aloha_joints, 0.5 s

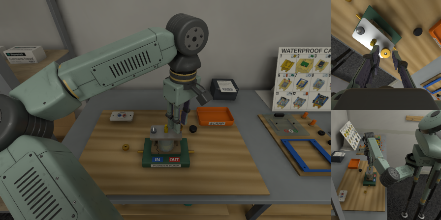R joints -57 108 61 117 60 105 70, 587 -42 1030, 0 0 -100, 66 -75 0, 30. Torso joints 616. Base. Head 0 39. Camera 242 0 1357, 78 0 -63, 0 -100 0
[-1.000, 1.890, 1.067, 2.046, 1.043, 1.837, 1.223, 0.25, 0.616, 0.000, 0.000, 0.000, -0.001, 0.681]

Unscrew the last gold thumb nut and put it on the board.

[-0.994, 1.856, 1.071, 2.065, 1.067, 1.841, 2.366, 0.12, 0.617, 0.000, 0.000, 0.000, -0.001, 0.681]
